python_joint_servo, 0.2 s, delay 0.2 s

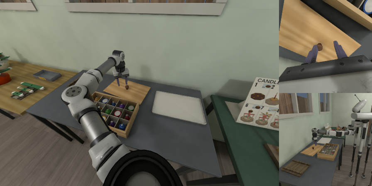R joints -53 96 88 71 85 95 137, 831 188 112, -1 0 -100, -41 91 1, 52. Torso joints 627. Base. Camera 252 6 582, 71 5 -70, 8 -100 0
arm.servo_j([-0.929, 1.679, 1.536, 1.242, 1.480, 1.653, 2.398])
arm.gripper.move(0.052)
torso.move(0.627)
base.move(0.000, 0.000, 0.000)

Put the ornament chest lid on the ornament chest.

arm.servo_j([-0.795, 1.646, 1.571, 1.051, 1.516, 1.616, 2.468])
